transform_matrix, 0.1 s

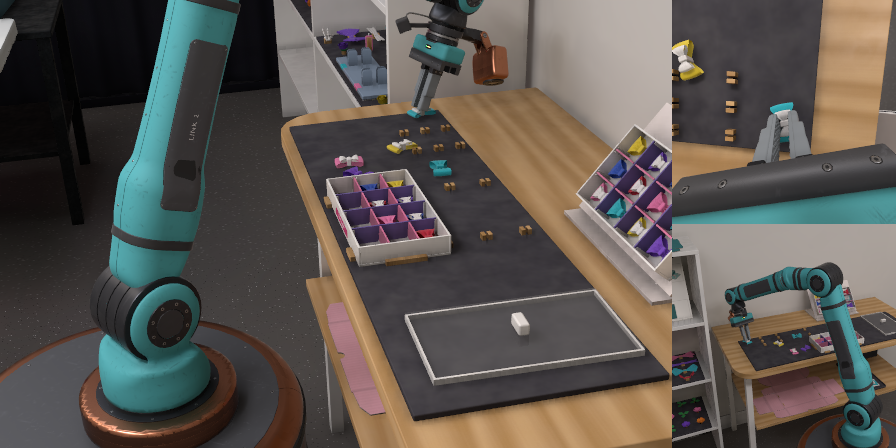R 428 543 41, -29 -24 -93, -63 77 0, 12. Camera 676 -1183 658, -22 87 -45, 97 22 -5
matrix: -0.716 -0.635 -0.291 0.428 -0.589 0.773 -0.238 0.543 0.375 0.001 -0.927 0.041; gripper: 0.012

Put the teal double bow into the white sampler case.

matrix: -0.711 -0.642 -0.289 0.428 -0.595 0.767 -0.240 0.540 0.376 0.001 -0.927 0.070; gripper: 0.010
